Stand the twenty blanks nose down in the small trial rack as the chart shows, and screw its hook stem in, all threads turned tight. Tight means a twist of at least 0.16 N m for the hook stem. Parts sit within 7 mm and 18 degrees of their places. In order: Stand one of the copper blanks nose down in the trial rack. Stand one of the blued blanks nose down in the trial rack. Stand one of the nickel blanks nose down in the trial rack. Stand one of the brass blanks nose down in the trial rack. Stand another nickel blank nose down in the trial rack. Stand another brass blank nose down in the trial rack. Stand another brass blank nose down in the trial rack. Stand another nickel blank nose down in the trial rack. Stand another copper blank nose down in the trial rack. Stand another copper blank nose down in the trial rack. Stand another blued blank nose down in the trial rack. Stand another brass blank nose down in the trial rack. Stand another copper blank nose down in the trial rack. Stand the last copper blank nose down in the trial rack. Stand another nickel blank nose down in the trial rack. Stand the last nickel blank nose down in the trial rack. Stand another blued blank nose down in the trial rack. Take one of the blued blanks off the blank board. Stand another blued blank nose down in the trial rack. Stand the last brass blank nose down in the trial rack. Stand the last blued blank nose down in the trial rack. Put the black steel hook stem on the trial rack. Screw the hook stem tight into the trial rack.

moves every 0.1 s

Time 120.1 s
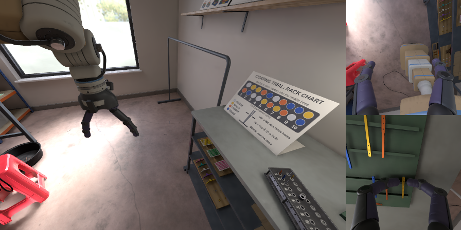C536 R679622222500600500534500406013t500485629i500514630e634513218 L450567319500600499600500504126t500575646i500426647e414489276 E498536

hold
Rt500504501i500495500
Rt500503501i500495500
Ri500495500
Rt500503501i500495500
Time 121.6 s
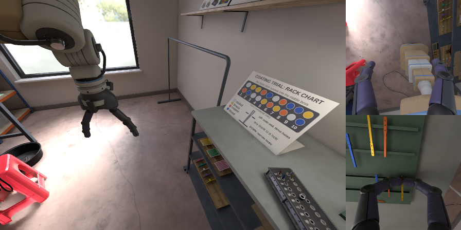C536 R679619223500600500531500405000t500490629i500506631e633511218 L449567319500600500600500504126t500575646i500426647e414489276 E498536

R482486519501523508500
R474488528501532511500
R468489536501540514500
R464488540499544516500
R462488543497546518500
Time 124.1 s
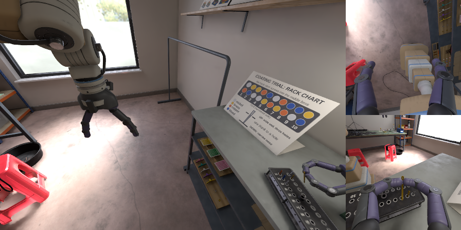C536 R605598305411530535537500593000t500490629i500507631e640543231 L450567319500600499600500504126t500575646i500426647e414489276 E498536

hold
R499500499500501500500
hold
hold
hold
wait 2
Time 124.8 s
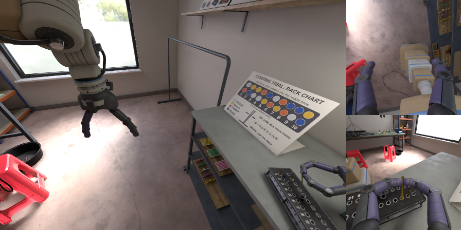C536 R604600306412530536538500592000t500490629i500507631e640544231 L450567319500600499600500504126t500575646i500426647e414489276 E498536

Re501496503
hold
Re500495505 Le502501501
hold
R498499498
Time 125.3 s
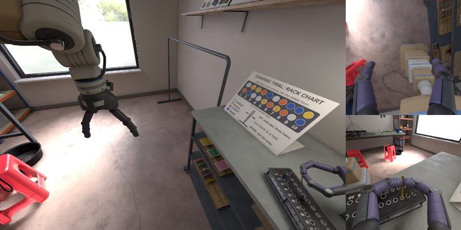C536 R604600306412530536538501593000t500490629i500507631e640542231 L450567319500600499600500504126t500575646i500426647e414489276 E498536

Re500496505 Le502501501
hold
hold
Re500497506 Le502501501
hold
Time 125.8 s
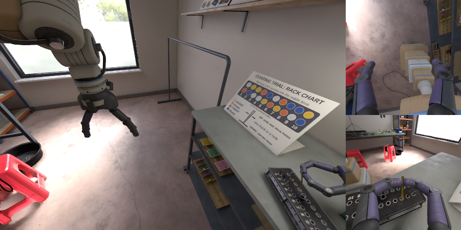C536 R604599306412530536538500592000t500490629i500507631e640540233 L450566319500600500600500504126t500575646i500426647e414489276 E498536

hold
Re500500506
hold
Re500499507
R499498499501500501500t500505498i500492494
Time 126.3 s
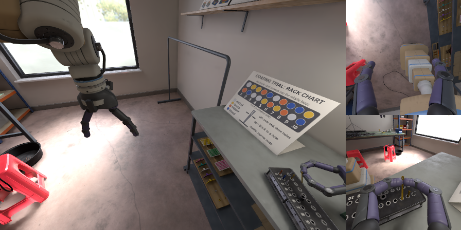C536 R604599306412530536538500592000t500490629i500507631e640538235 L450566319500600499600500504126t500575646i500426647e414489276 E498536

R497500499503500506500
R495500500505499510500
R493503500504498509500
R496506499503500507500
R499508498
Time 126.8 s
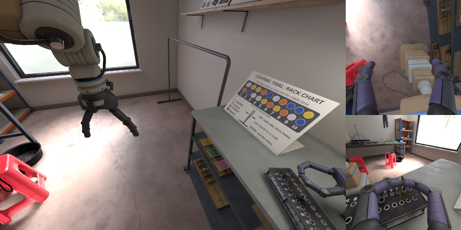C536 R602601306408517536537499593000t500490631i500505628e639549238 L450567319500600499600500504126t500575646i500426647e414489276 E498536

R501510496t500506496i500495499
R500507497t500504497i500497500
R501504498500500499500t500504498i500496499
R503503498499500496500t500505497i500494498
R503502498498500495500
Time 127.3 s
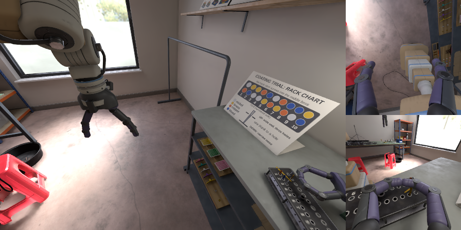C536 R604605306409518537538499593000t500491630i500503629e639552238 L450567319500600499600500504126t500575646i500426647e414489276 E498536

hold
Ri500494497
hold
R499497499i500495497
R500494498t500500498i500501499
R500490498502499498500t500495499i500509501
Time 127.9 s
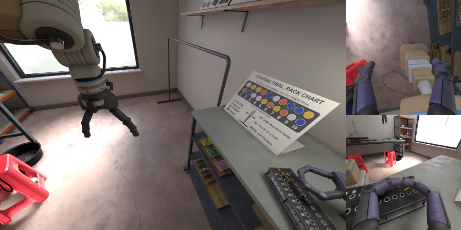C536 R605605305409520537538500593000t500491630i500504629e639550238 L450567319500600499600500504126t500575646i500426647e414489276 E498536

R501487499508498494500t500493500i500512502
R501485500516495489500
R500486502525491481500
R498488504533488475500
R497490504536485472500i500500501
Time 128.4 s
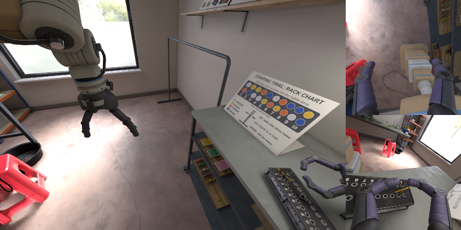C536 R605599307412531535521459589014t500484630i500515631e640538237 L450567319500600499600500504126t500575646i500426647e414489276 E498536

R498492503537482471500t500501500i500499500
R498493504538479471500t500501500e494469513
R497494504537477471500e492468519
R497494505536475472500e489468521
R497495505534474473500
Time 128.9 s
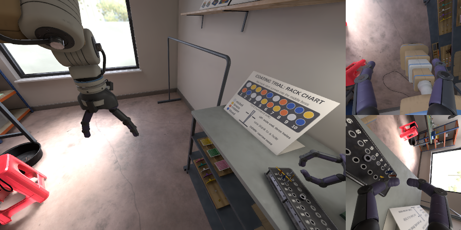C536 R604597310420552531460417539013t500485630i500515631e636520244 L450566319500600499600500504126t500575646i500426647e414489276 E498536

R497496505534472473500
R497497504532470474500
R497497504531468474500
R497498504530466474500
R497498504527465476500e474478529
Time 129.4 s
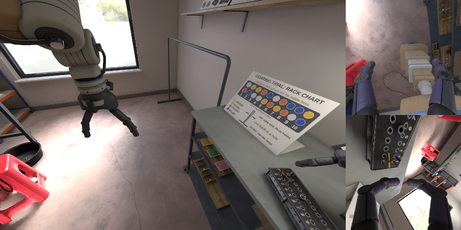C536 R604597312434571526426446459013t500485630i500514631e626505256 L450567319500600500600500504126t500575646i500426647e414489276 E498536

R497499505526463476500e474481526
R496500505524462477500e480485515
R497500504523461478500e487488505
R497500503521459479500e490490502
R497500503519458479500e492492502
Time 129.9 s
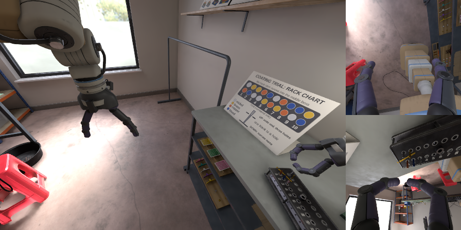C536 R603598315450585519468502405013t500485630i500514631e617497263 L450566319500600500600500504126t500575646i500426647e414489276 E498536

R497501504518456479500e492493504
R497501504516455480500e492495505
R497502503514454481500e493498507
R497502503512454482500e494500508
R497502503510453482500e494501510
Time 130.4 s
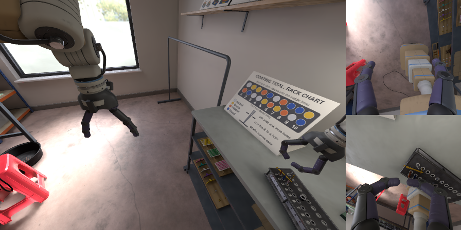C536 R602601317470595511552526419013t500485630i500514631e614495265 L450567319500600499600500504126t500575646i500426647e414489276 E498536

R497502502507452483500e494503512
R497501502505451484500e494505513
R497502502504451485500e494507514
R497503502502453487500e494509516
R498505501500457488500e496511517
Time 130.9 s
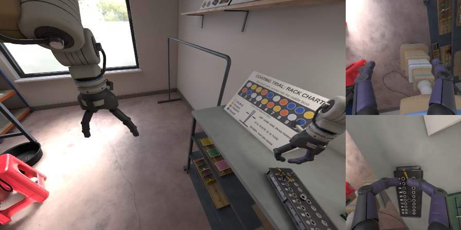C536 R602603319491600503599509494013t500485630i500514631e611497270 L450566319500600500600500504126t500575646i500426647e415489275 E498536

R498508500499468491500e498513515
R499510499499480495500e500513512
R499510499499490497500e502512509
R499506499500497499500e502509506
R499503499e503507503
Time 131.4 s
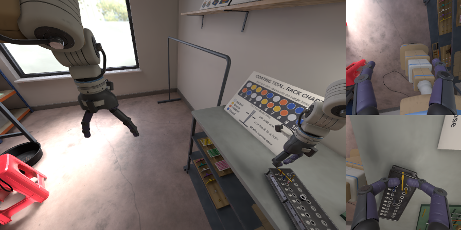C536 R602608319500600500596500528013t500485630i500514631e612503275 L450567319500600500600500504126t500575646i500426647e414489275 E498536

R499500499e502505502
Re500503502
hold
hold
R499501499
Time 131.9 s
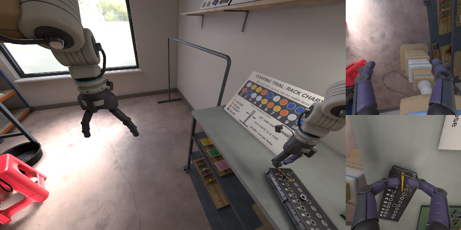C536 R602609319500600500596500528013t500485630i500514631e613504275 L450566319500600499600500504126t500575646i500426647e415489275 E498536

R499504499
R499507498
R499508498
R499508499
R499507499
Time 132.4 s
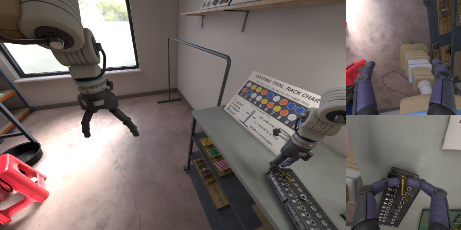C536 R602613319500600500596500528013t500485630i500514631e613506277 L450566319500600499600500504126t500575646i500426647e415489275 E498536

R499505499
R499503499
R499501499
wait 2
R499500499
hold
R499500499i500501500
Rt500499501
Ri500501501
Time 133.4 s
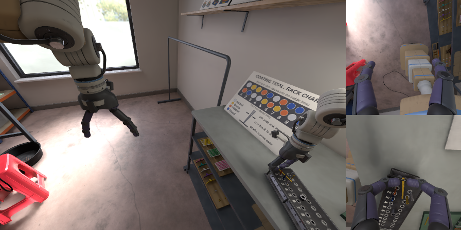C536 R602615319500600500596500528012t500485629i500514630e613508278 L450566319500600499600500504126t500575646i500426647e415489276 E498536

hold
Rt500504501i500496501
hold
Ri500496501
Rt500503500i500495500
Rt500503500i500495500
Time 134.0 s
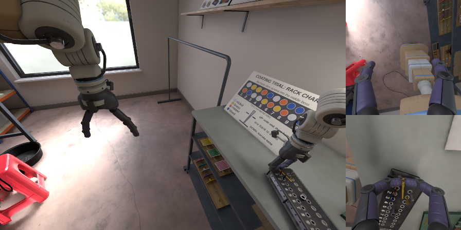C536 R602615319500600500596500528003t500490629i500509630e613508278 L450566319500600499600500504126t500575646i500426647e415489276 E498536

Ri500495500
Rt500498500i500500501
Rt500500499i500497498
Rt500503498i500494496
Rt500502499i500496498
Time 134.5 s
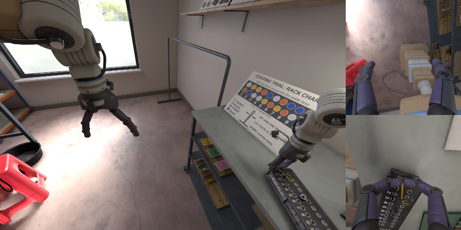C536 R602615319500600500596500528000t500490629i500507630e613508278 L450566319500600499600500504126t500575646i500426647e415489275 E498536

Rt500503499i500495498
R499497498t500504499i500494497
R499494498t500504498
R499490499t500505498i500492496
R499485499
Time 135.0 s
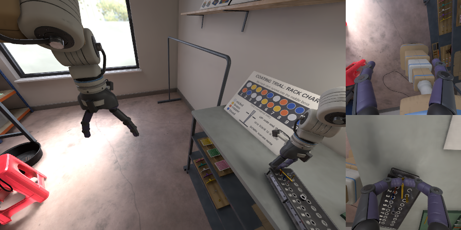C536 R602614319500600500596500528000t500490630i500507630e613507277 L450566319500600499600500504126t500575646i500426647e414489275 E498536

R499481498500502500500
R499481498501506501500
R500483497502516503500
R501486496503527505500
R502489494503539508500
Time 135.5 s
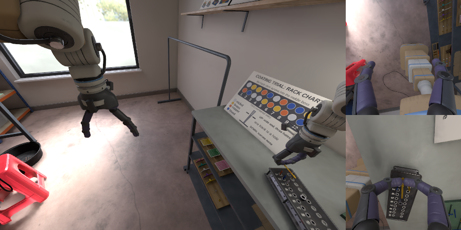C536 R602605318496600503600504506000t500491630i500507631e617503270 L450566319500600499600500504126t500575646i500426647e415489275 E498536

R502493493504547510500
R502495493503549512500e528520473
R501495493501550514500e527523472
R501494493500551516500e524525471
R502495493498549516500e521527472
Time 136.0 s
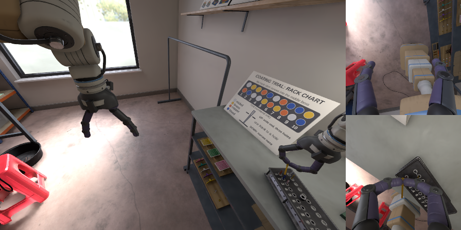C536 R603603316482597518563525427000t500491630i500507631e631514254 L450566319500600499600500504126t500575646i500426647e414489276 E498536

R502495492497550518500
R502495492496549520500
R502495492494546521500
R501495493492547523500e508564482
R500496493491545523500e501560487
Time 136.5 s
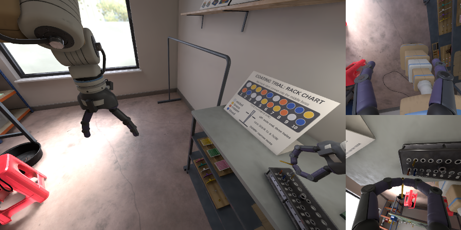C536 R603600314468589532473524407000t500491630i500507631e640541240 L450566319500600499600500504126t500575646i500426647e414489276 E498536

R501497492489545525500e498542484
R503496491488543526500e498522479
R502496492487542527500e499510477
R502496493486541529500e499505475
R502496494486540531500e498504474
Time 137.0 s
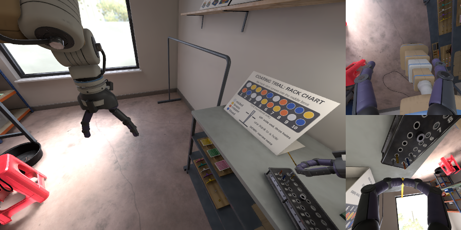C536 R604599310456578544413475458000t500491630i500507631e639555228 L450566319500600499600500504126t500575646i500426647e414489276 E498536

R502496494485538531500e497505476
R501495494483537533500t500505496e495509479
R501496494482536535500e494513482
R501496495482534535500e492517484
R501497494480533536500
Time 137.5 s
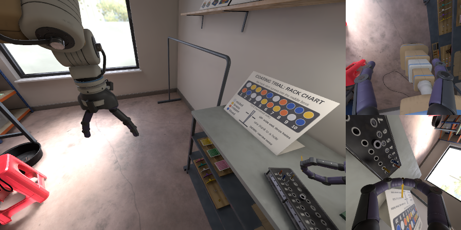C536 R605597308446564555441425530000t500491630i500507631e636562217 L450567319500600499600500504126t500575646i500426647e414489276 E498536

R500497495480530537500
R500497495479529538500e492514489
R500497495478527539500e493510489
R500498495477525540500
R500498496477523541500
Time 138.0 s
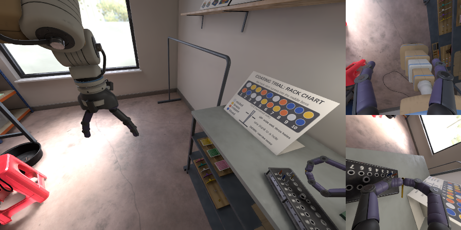C536 R606596306438547563523434571000t500491630i500507631e631570211 L450567319500600499600500504126t500575646i500426647e414489276 E498536

R500498497476521541500
R500499498476519540500
R498502499480515533500
R496505500486510523500e494509498
R496506501492505513500e498501497
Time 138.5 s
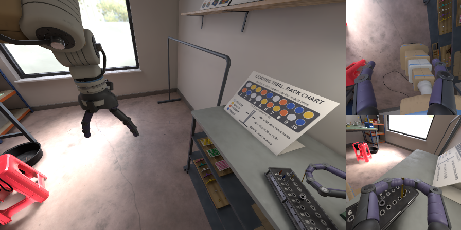C536 R606597306434531568570495571000t500491630i500507631e626579210 L450566319500600499600500504126t500575646i500426647e414489276 E498536

R497505501497502505500e500498498
R498502501500501501500e500499500
hold
hold
hold
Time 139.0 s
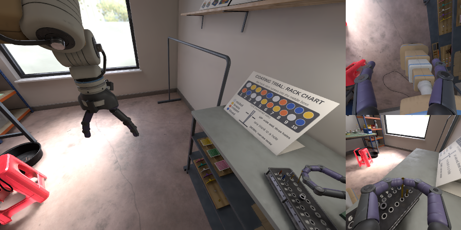C536 R605599307434529569572500569000t500491630i500507631e626578209 L450567319500600499600500504126t500575646i500426647e414489276 E498536

R498501500498500498500
R497504501497500497500
R497507501497500497500
R498508500498500498500
R499507499
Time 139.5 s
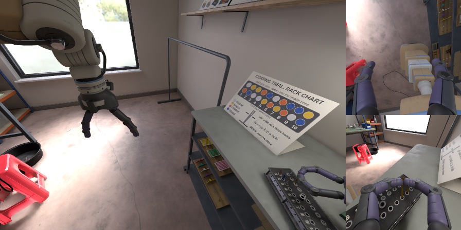C536 R604603308435534568572500569000t500491630i500507631e626578210 L450567319500600499600500504126t500575646i500426647e414489276 E498536

R500506498499500499500
R502504496498500498500
R504503494496500496500
R505503492493500493500
R506504491490500490500
